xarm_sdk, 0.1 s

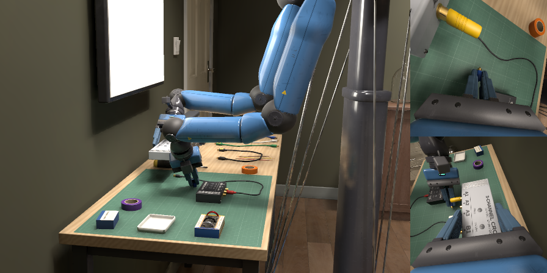R 507 -155 118, 13 77 -63, 99 -16 0, 75. L 409 -35 26, -23 -49 -84, -97 2 26, 11. Base. Camera 348 1521 481, 2 -98 -19, -100 -2 1
right.set_servo_cartesian([506.6, -155.0, 118.0, 179.8, -51.2, 81.0])
right.set_gripper_position(675)
left.set_servo_cartesian([409.4, -35.3, 25.8, 162.7, -28.6, -82.5])
left.set_gripper_position(98)
base.move(0.0, 0.0, 0.0)

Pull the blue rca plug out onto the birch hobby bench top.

right.set_servo_cartesian([506.4, -155.3, 119.1, 179.8, -51.4, 81.0])
right.set_gripper_position(586)
left.set_servo_cartesian([409.2, -35.8, 24.9, 162.7, -28.6, -82.6])
left.set_gripper_position(197)
base.move(0.1, -0.2, 0.0)
